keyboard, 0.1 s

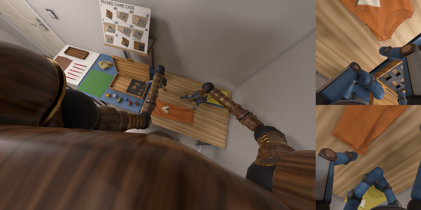R 360 948 391, 0 100 0, 33 0 95, 80, tips 0 -50 179, 140 0 161, 0 50 179, 26 0 138. L 14 948 549, 0 100 0, -33 0 -94, 80, tips 0 50 179, -26 0 114, 0 -50 179, -140 0 160. Base. Head 18 69. Camera 1127, 0 93 36, 100 0 0

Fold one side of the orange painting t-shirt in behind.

R> a7 f1 s3 q2 x1 ring -1 0 -1
